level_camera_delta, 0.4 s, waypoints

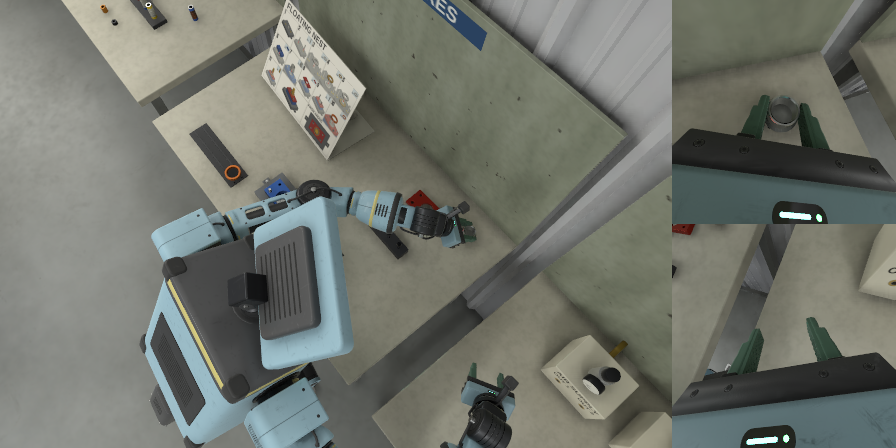R 327 1267 82, 24 76 60, 93 0 -37, 58. L 345 1356 494, 73 67 9, 14 -2 -99, 38. Base. Camera 1390, -4 93 36, 100 4 0

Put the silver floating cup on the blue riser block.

R500500500 L463464508500506499491 B500500500
